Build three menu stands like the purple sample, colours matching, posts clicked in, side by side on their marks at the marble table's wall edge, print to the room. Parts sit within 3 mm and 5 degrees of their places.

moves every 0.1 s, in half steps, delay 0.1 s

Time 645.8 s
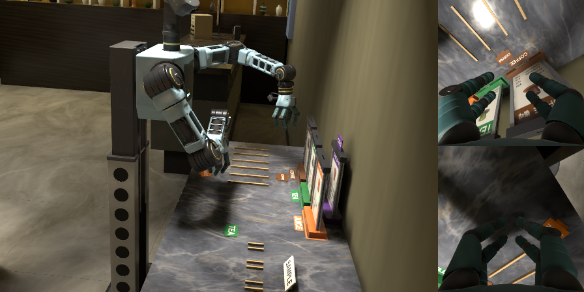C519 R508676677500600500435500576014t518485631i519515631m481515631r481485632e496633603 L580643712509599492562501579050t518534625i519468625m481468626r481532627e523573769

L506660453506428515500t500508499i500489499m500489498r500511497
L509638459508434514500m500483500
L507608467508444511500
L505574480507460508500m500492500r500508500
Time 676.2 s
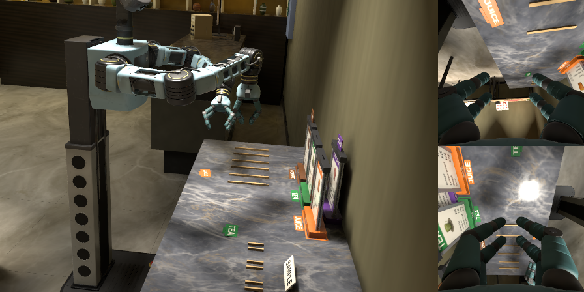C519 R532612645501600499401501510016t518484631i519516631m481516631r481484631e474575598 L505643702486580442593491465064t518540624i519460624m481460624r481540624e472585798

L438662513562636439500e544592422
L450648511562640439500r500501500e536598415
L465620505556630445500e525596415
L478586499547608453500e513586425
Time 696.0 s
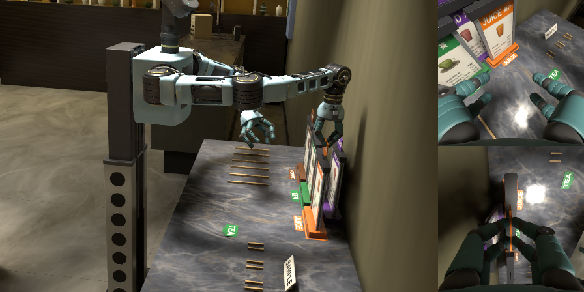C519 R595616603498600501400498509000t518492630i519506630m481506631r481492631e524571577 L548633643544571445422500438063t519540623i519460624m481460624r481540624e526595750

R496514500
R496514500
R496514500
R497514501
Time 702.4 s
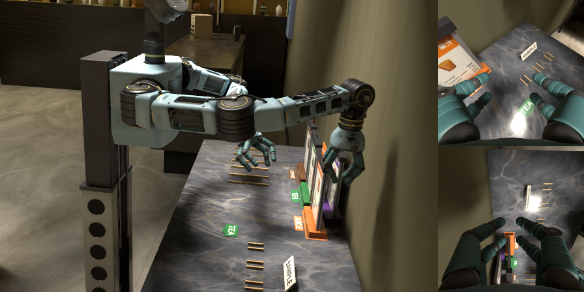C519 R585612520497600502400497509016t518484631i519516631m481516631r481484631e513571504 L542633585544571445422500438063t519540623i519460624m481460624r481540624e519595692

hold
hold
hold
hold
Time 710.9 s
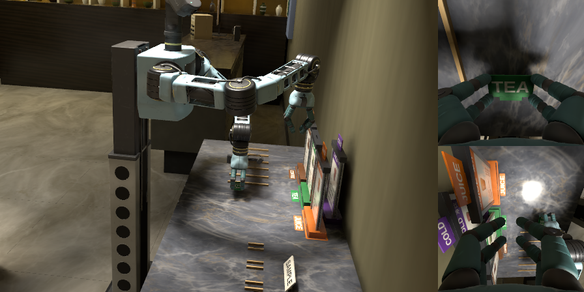C519 R575612629497600501401497510016t518484631i519516631m481516631r481484631e520575580 L530683664500600500489500401057t519536619i519463619m481463620r481536619e528618739

B499536499
B499526499
B500516500
hold
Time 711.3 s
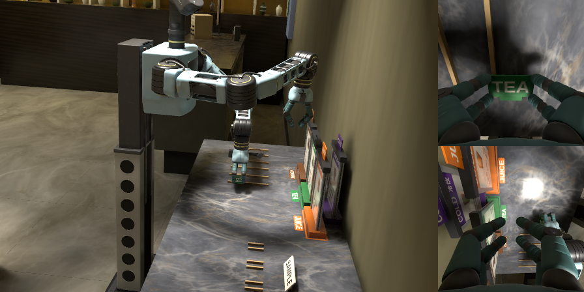C519 R577612641497600501401497511016t518484631i519516631m481516631r481484631e521575591 L532684676500600500489500401057t519536619i519463619m481463620r481536619e530618750

R496500495
hold
hold
hold
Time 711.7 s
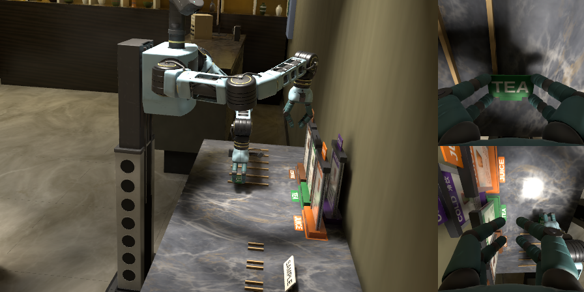C519 R576612640497600502401497511016t518484631i519516631m481516631r481484631e521575592 L532684675500600501489501401057t519536619i519463619m481463620r481536619e530618751

hold
hold
hold
R493500501507508508500t500498500i500502500m500502500r500498500 L504482497495510493500
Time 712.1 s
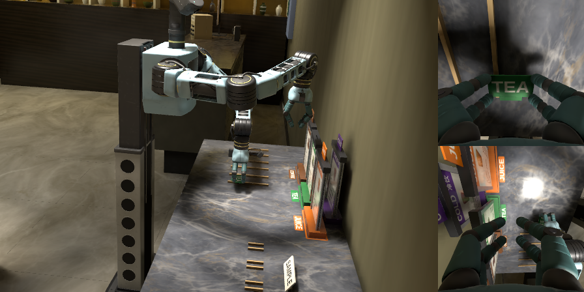C519 R576612641497600501401497511016t518484631i519516631m481516631r481484631e521575592 L532684675500600501489501401057t519536619i519463619m481463620r481536619e530618751

R489502503514518515500 L511462492488522484500
R480508507521532528500e499504497 L526430487481534473500
R476514510524542534500e497508496 L539406480477544464500
R472522514525548542500e496512495 L550386473475550458500
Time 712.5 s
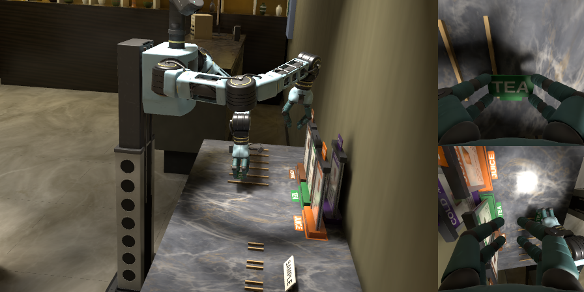C519 R574613642487598512404484523020t518482631i519518631m481518631r481482631e521576591 L535675673511599492474495403057t519536619i519463619m481463620r481536619e532614754

R472528517526550544500e497526498 L559376469474552456500
R473532519526552547500 L563376469473552455500
R477534521525552549500 L565380470472552452500
R478536522523550549500 L560392474471550449500
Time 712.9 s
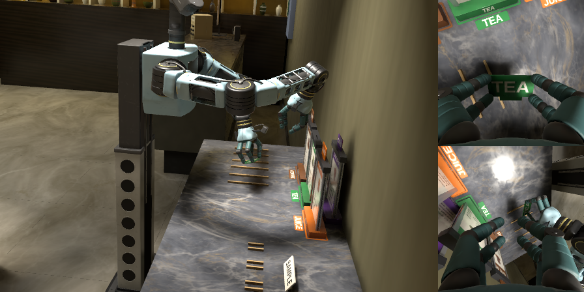C519 R570618645469590531420458543020t518482631i519518631m481518631r481482631e520580591 L545656668529592472447491416057t519536619i519463619m481463620r481536619e536606760

R480536523523548549500 L554406478471548449500
R485530519519542543500 L541430484475540454500
R487524515516534537500 L529452489480532461500
R492516509510524526500 L517472494484522471500
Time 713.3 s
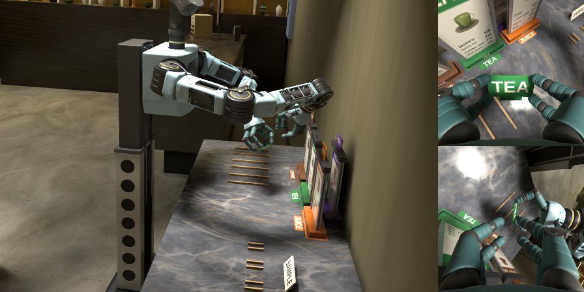C519 R567622648458576549445436554020t518482631i519518631m481518631r481482631e520587591 L553643664541577452427496432057t519536619i519463619m481463620r481536619e536600767

R492510507507516520500 L509484496488516480500
R495504504
hold
R497500501501502503500 L500498500499502497500
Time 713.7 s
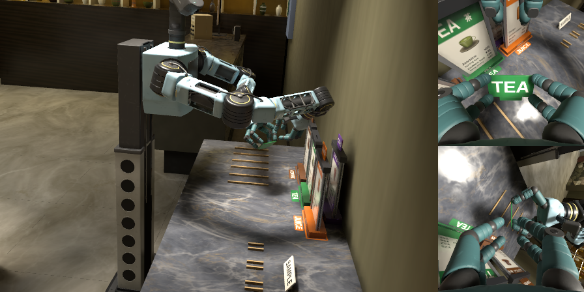C519 R567624649456571555455430555020t518482631i519518631m481518631r481482631e520589592 L555641664544571445422500437057t519536619i519463619m481463620r481536619e535600770

hold
hold
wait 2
R482522520
R466548540
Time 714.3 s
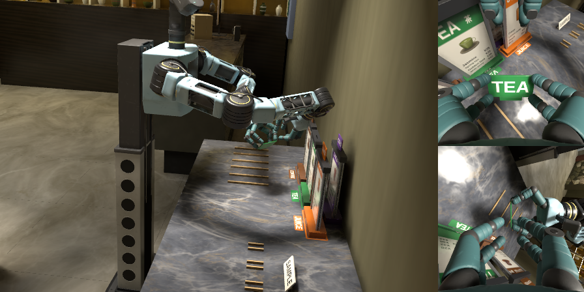C519 R567624649455571555456429555020t518482631i519518631m481518631r481482631e519589592 L555641664544571445422500437057t519536619i519463619m481463620r481536619e535600770

R452568556
R449572558502502501500
R457558547e488530498
R470540533
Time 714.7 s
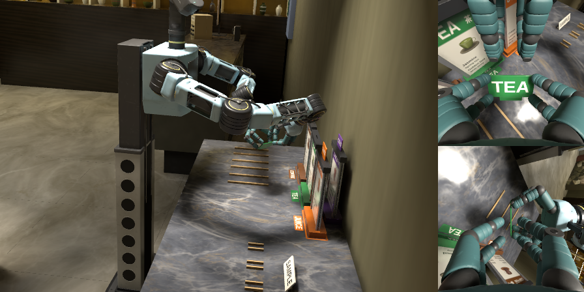C519 R560634657455571555456429555020t518482631i519518631m481518631r481482631e517596591 L555641664544571445422500437057t519536619i519463619m481463620r481536619e535600770

R481524521
R485518514
hold
hold
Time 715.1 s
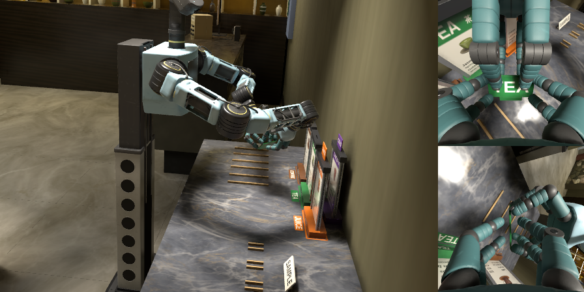C519 R557638661455570556456429555020t518482631i519518631m481518631r481482631e516597590 L555641664544571445422500437057t519536619i519463619m481463620r481536619e535600770

hold
R497500501t500505500i500496500m500495500r500505500
hold
Rt500505500i500496500m500495500
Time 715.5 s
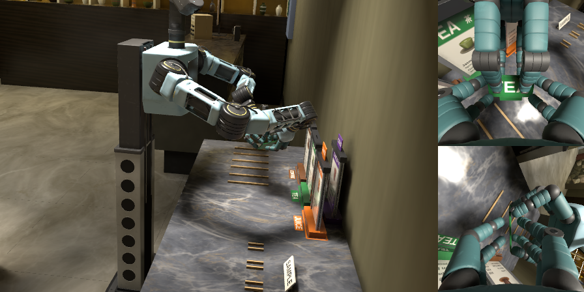C519 R557639661455570556456429555014t518485631i519516631m481515631r481485631e516598590 L555641664544571445422500437057t519536619i519463619m481463620r481536619e535600770

Rt500505500i500496500m500495500r500505500
Rt500505500i500496500m500495500r500505500
Rt500505500i500496500m500495500r500505500
Rt500505500i500496500m500495500r500505500
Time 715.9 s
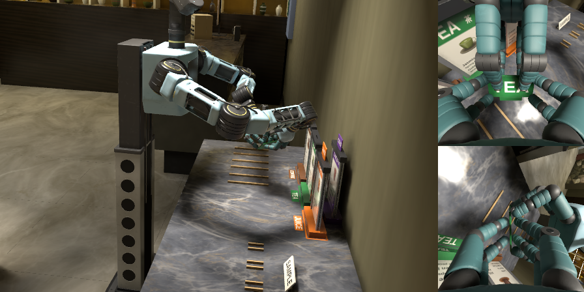C519 R557639661455570556456429555005t518491631i519511631m481510631r481490631e516598590 L555641664544571445422500437057t519536619i519463619m481463620r481536619e535600770

Rt501500500i500496500m500495500r500505500
Ri500496500m500495500r500501500
Ri500496500m500500499r500500499
Rt500504499i500498499m500496498r500505498 Li501513497m501512497r501488497
Rt500509497i500492496m500489495r500513495 Li501513497m501512497r501488497
Rt500513494i500485492m500482491r500520491 Li501513497m501512497r501488497
Rt500513493i500482490m500480489r500521489 Li501512497m501512497r501488497
Rm500480489 Li501512497m501512497r501488497
Lt499493499i501513497m501512497r501488497
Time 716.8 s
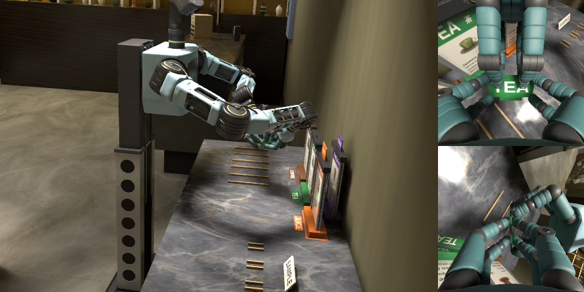C519 R557639661456570556456429555000t519493630i519507630m481507631r481493631e516598590 L555641664544571445422500437057t518537619i519463619m481463620r481536619e535600770

Li501513497m501512497r501488497
Li501513497m501512497r501488497
Li501513497m501512497r501488497
Li501513497m501512497r501488497
Li501513497m501512497r501488497
Lt500495500i501509498m501509498r501491498
L496498503t500498500i500503500m500503500r500497500
L494496503t500502502i500499502m500499502r500501502
L493492505t500503505i500497505m500497505r500503505
L491488508t500503504i500497504r500503504
L487480515m500498503
L480470523
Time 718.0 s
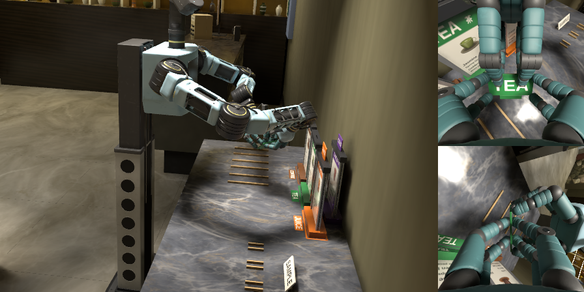C519 R557639661456570556456429555000t519493630i519507630m481507631r481493631e516598590 L554640665544571445422500437063t518539623i519461623m481461624r481539623e534599771

L473460531
L469456535
L474466526
L484478516
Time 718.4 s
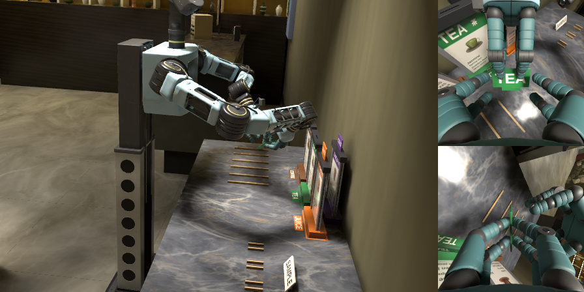C519 R557639661455570556456429555000t519493630i519507630m481507631r481493631e516598590 L550634669544571445422500437063t518540624i519460624m481461624r481540624e533596776

hold
Rt499511495
hold
hold
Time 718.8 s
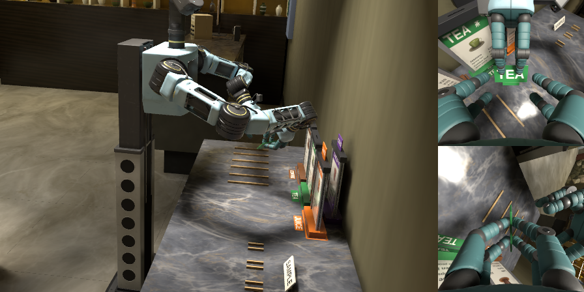C519 R557639661455570556456429555000t518493630i519507630m481507631r481493631e516598590 L549633671544571445422500437063t518540624i519460624m481461624r481540624e533596777

B500501500
B499509502
B498524506
B497538510
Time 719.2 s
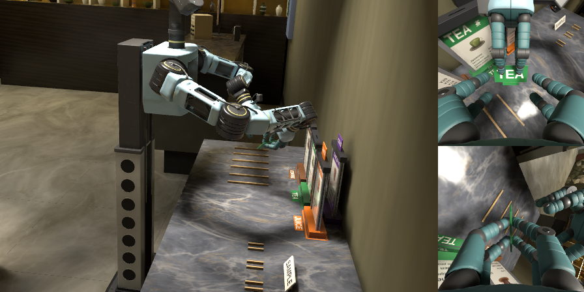C519 R557639664455570556456428554000t518493630i519507630m481507631r481493631e517598595 L549633673545571446423501437063t518540624i519460624m481461624r481540624e532596781

B497544511
B497541510
B498529507
hold
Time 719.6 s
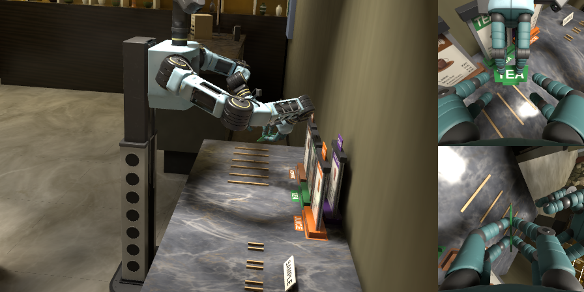C519 R559639687453571553455429554000t518493630i519507630m481507631r481493631e520598613 L551633696546571446424499435063t518540624i519460624m481461624r481540624e530596799

Lm500499499
R497500485503500499500 L497500485
hold
L499500511498500499500
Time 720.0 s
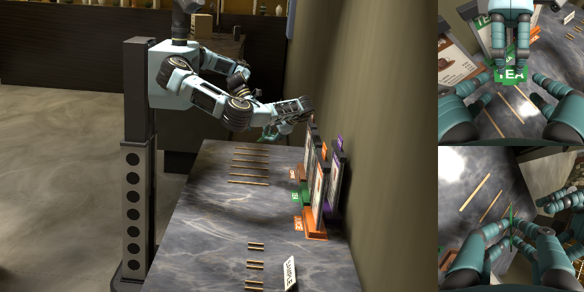C519 R559639684454570555454428553000t518493630i519507630m481507631r481493631e520598613 L551633693546571447424500435063t518540624i519460624m481460623r481540624e531596799

hold
hold
hold
hold
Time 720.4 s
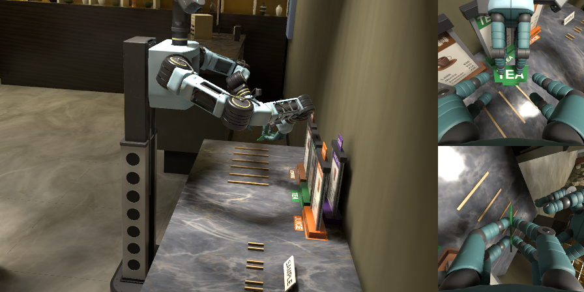C519 R559639685454570554454429553000t518493630i519507630m481507631r481493631e520598613 L551633695546571447424500435063t518540624i519460624m481460623r481540624e530596800

hold
hold
R508480493497492489500
R521458482494482478500
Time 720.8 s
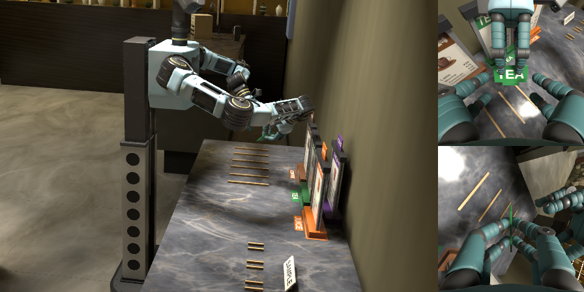C519 R559638685454571554453429553000t518493630i519507630m481507631r481493631e521597613 L551633694546571447424500435063t518540624i519460624m481460623r481540624e530596800

R541434468488470464500
R557420461484462454500
R571416455480456450500
R582418452477454448500
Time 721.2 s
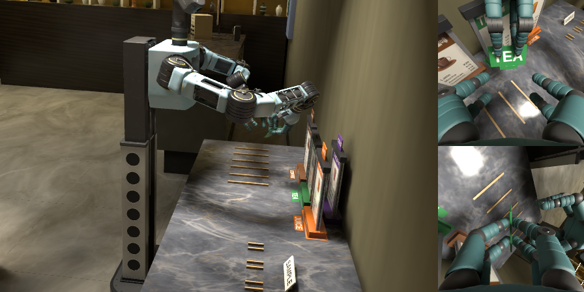C519 R567628679462583541431445547000t518493630i519507630m481507631r481493631e524589615 L551633694546571447424500435063t518540624i519460624m481460623r481540624e530596800

R592422446474452449500
R601428442474452449500
R610434436471452449500e523420557 Le500500500
R612444435470454451500
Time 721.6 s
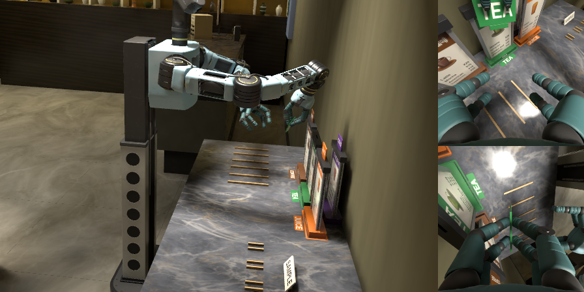C519 R583617670478595521409472532000t518493630i519507630m481507631r481493631e529577622 L551633694546571447424500435063t518540624i519460624m481460623r481540624e530596800

R599460439471460458500
R580476448474468465500
R553490463478476474500
R532500476483484481500
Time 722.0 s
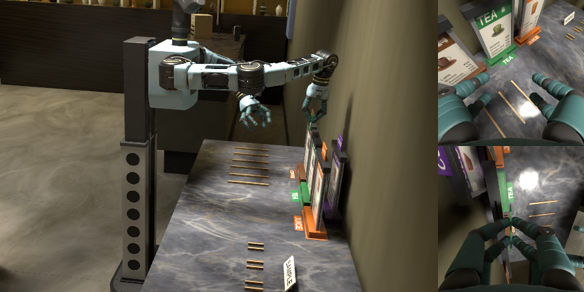C519 R597612661495600505401494516000t518493630i519507630m481507631r481493631e531570628 L551633694546571447424500435063t518540624i519460624m481460623r481540624e530596800

R517504486
R506504494495496493500
R501502498
hold
